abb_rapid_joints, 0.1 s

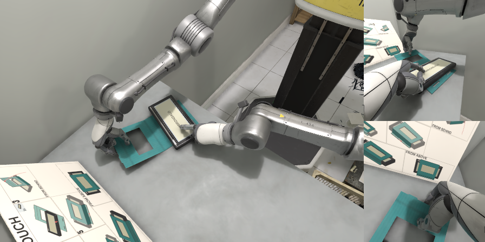R joints 49 17 -4 50 23 -75 24, 797 -303 39, -23 26 -94, 93 -22 -29, 17, tips 15 26 133, 17 69 134, 7 47 79, -11 43 70. L joints 42 22 -69 93 41 -32 47, 555 -149 17, -24 -49 -83, -77 62 -14, 0, tips 27 -86 102, 31 -118 131, 6 -43 71, -11 -41 64. Torso joints 773. Base. Camera 848 131 725, -33 -42 -84, -68 72 -10
T_ROB_R: MoveAbsJ [48.8,17.3,-3.9,50.1,22.8,-74.6,24.0], vmax, fine, tool0;
T_ROB_R: g_MoveTo 16.6;
T_ROB_R: Set_thumb [14.6,25.6,133.0];
T_ROB_R: Set_index [17.3,69.5,133.6];
T_ROB_R: Set_middle [6.7,47.1,78.9];
T_ROB_R: Set_ring [-10.7,43.3,70.3];
T_ROB_L: MoveAbsJ [42.2,21.8,-69.3,93.2,41.0,-32.0,47.4], vmax, fine, tool0;
T_ROB_L: g_MoveTo 0.0;
T_ROB_L: Set_thumb [27.3,-85.8,101.7];
T_ROB_L: Set_index [31.1,-118.3,130.7];
T_ROB_L: Set_middle [5.8,-43.1,71.4];
T_ROB_L: Set_ring [-10.9,-40.7,63.5];
Set_torso [773.2];
Set_base [0.0,0.0,0.0];

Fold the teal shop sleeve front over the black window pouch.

T_ROB_R: MoveAbsJ [47.2,17.2,-3.8,53.4,21.7,-74.6,24.5], vmax, fine, tool0;
T_ROB_R: g_MoveTo 22.1;
T_ROB_R: Set_thumb [13.6,22.5,134.0];
T_ROB_R: Set_index [16.3,70.5,135.6];
T_ROB_R: Set_middle [6.9,47.2,80.7];
T_ROB_R: Set_ring [-10.7,43.3,72.2];
T_ROB_L: MoveAbsJ [41.4,21.5,-69.7,91.9,41.0,-30.8,46.4], vmax, fine, tool0;
T_ROB_L: Set_thumb [27.7,-85.8,102.1];
T_ROB_L: Set_middle [6.3,-42.9,69.5];
T_ROB_L: Set_ring [-11.0,-40.5,63.9];
